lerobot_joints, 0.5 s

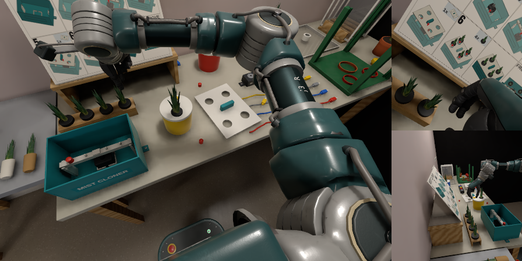R joints 92 23 -85 100 57 -87 76, 580 38 197, -1 1 -100, 100 0 -1, 22, tips 15 28 125, 24 65 125, 6 65 125, -10 40 66, -22 39 59. Torso joints 668. Base. Head -22 57. Camera 119 -28 556, 50 -20 -84, -37 -93 0
{"j1.pos": 91.9, "j2.pos": 23.2, "j3.pos": -84.6, "j4.pos": 99.7, "j5.pos": 57.0, "j6.pos": -86.7, "j7.pos": 76.2, "grip.pos": 23, "thumb_x.pos": 15.0, "thumb_y.pos": 28.5, "thumb_z.pos": 124.6, "index_x.pos": 23.9, "index_y.pos": 65.1, "index_z.pos": 125.3, "middle_x.pos": 6.4, "middle_y.pos": 65.2, "middle_z.pos": 125.0, "ring_x.pos": -9.7, "ring_y.pos": 40.3, "ring_z.pos": 66.4, "little_x.pos": -21.7, "little_y.pos": 39.2, "little_z.pos": 59.3, "t1.pos": 668.2, "forward.pos": 0.0, "left.pos": 0.0, "turn_left.pos": 0.0, "pan.pos": -21.7, "tilt.pos": 57.4}

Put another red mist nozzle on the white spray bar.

{"j1.pos": 89.7, "j2.pos": 43.3, "j3.pos": -84.2, "j4.pos": 105.9, "j5.pos": 59.2, "j6.pos": -76.1, "j7.pos": 60.7, "grip.pos": 23, "thumb_x.pos": 14.9, "thumb_y.pos": 28.4, "thumb_z.pos": 124.7, "index_x.pos": 23.8, "index_y.pos": 65.2, "index_z.pos": 125.3, "middle_x.pos": 6.4, "middle_y.pos": 65.0, "middle_z.pos": 125.8, "ring_x.pos": -9.7, "ring_y.pos": 40.4, "ring_z.pos": 66.5, "little_x.pos": -21.5, "little_y.pos": 39.0, "little_z.pos": 59.3, "t1.pos": 668.4, "forward.pos": 0.0, "left.pos": 0.0, "turn_left.pos": 0.0, "pan.pos": -21.7, "tilt.pos": 57.4}
